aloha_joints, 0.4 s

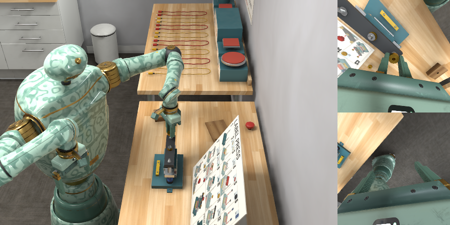R joints 126 64 -85 124 -115 137 -167, 359 -278 1143, 0 0 -100, 0 -100 0, 110. L joints 106 63 -98 128 125 -104 158, 391 256 974, 0 -1 -100, -87 49 0, 25. Torso joints 300. Base. Camera 1171 -887 2147, -45 65 -61, 84 55 -3
[1.853, 1.100, -1.709, 2.232, 2.183, -1.820, 2.757, 0.23, 2.191, 1.123, -1.481, 2.161, -2.000, 2.384, -2.921, 1.00, 0.300, 0.000, 0.000, 0.000]

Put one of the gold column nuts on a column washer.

[1.816, 1.103, -1.716, 2.235, 2.130, -1.791, 2.744, 0.00, 2.191, 1.123, -1.480, 2.162, -1.999, 2.384, -2.920, 1.00, 0.300, 0.000, 0.000, 0.000]
